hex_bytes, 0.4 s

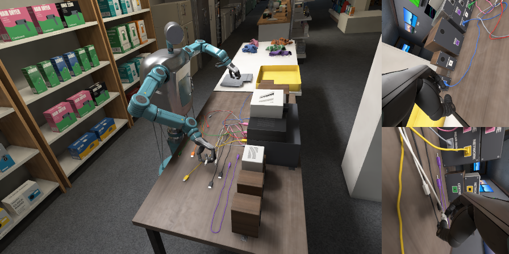R -13 774 882, -17 78 -61, 97 0 -26, 1, tips 18 34 106, 19 56 108, 7 44 73. L 289 667 1754, 20 96 19, -69 0 73, 9, tips 18 -30 106, 18 -64 108, 7 -43 74. Base. Camera 830, -6 52 85, 99 12 0

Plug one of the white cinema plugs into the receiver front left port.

66489539F6777FD61EFFF81986B7A381D7967978018017DD800800800800800800E86800800800800800800800800800800800800
